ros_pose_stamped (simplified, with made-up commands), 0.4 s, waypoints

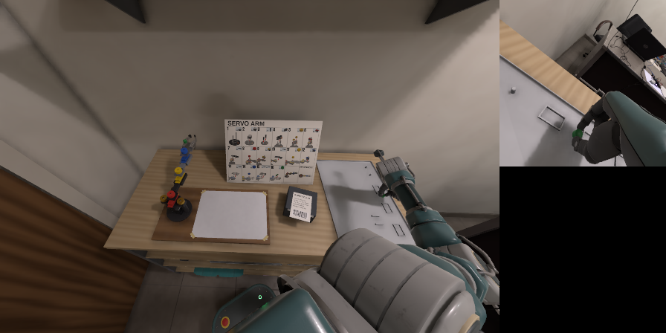R 159 -744 42, 0 0 -100, -52 -86 0, 3, tips 15 33 124, 16 58 125, 7 44 65, -10 40 58, -21 39 53. Base. Head -29 50. Camera 117 -44 686, 56 -31 -77, -49 -87 0
pose: {position: {x: 0.1587, y: -0.7437, z: 0.0424}, orientation: {x: 0.964, y: -0.267, z: 0.002, w: 0.000}}
gripper: {position: 0.0029}
thumb: {thumb_x: 0.0152, thumb_y: 0.0327, thumb_z: 0.1238}
index: {index_x: 0.0161, index_y: 0.0576, index_z: 0.1250}
middle: {middle_x: 0.0067, middle_y: 0.0437, middle_z: 0.0647}
ring: {ring_x: -0.0099, ring_y: 0.0404, ring_z: 0.0577}
little: {little_x: -0.0210, little_y: 0.0392, little_z: 0.0525}
base: {forward: 0.0000, left: 0.0000, turn_left: 0.000}
head: {pan: -0.507, tilt: 0.871}

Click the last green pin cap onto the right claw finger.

pose: {position: {x: 0.1936, y: -0.7028, z: 0.0765}, orientation: {x: 0.981, y: -0.195, z: 0.002, w: -0.001}}
gripper: {position: 0.0000}
thumb: {thumb_x: 0.0161, thumb_y: 0.0432, thumb_z: 0.1204}
index: {index_x: 0.0178, index_y: 0.0476, index_z: 0.1213}
middle: {middle_x: 0.0066, middle_y: 0.0441, middle_z: 0.0636}
ring: {ring_x: -0.0098, ring_y: 0.0416, ring_z: 0.0564}
little: {little_x: -0.0210, little_y: 0.0402, little_z: 0.0516}
base: {forward: -0.0003, left: -0.0006, turn_left: -0.001}
head: {pan: -0.506, tilt: 0.872}
